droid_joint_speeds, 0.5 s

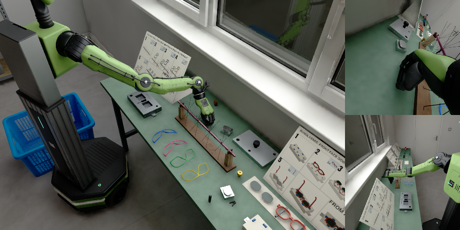R joints 31 45 38 -78 85, 402 -681 16, -5 1 -100, -39 -92 0, 42, tips 14 19 124, 24 80 125, 6 71 124, -10 41 58. Torso joints 649. Base. Camera -604 -1233 1151, 57 45 -69, 59 -81 -3

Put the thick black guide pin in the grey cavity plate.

[0.03, 0.02, 0.03, -0.11, 0.04, 0.72, 0.000, 0.000, 0.000, 0.000, 0.000, 0.000, 0.000, 0.000, 0.000, 0.000, 0.002, -0.002, 0.000, 0.000, 0.000, 0.000]
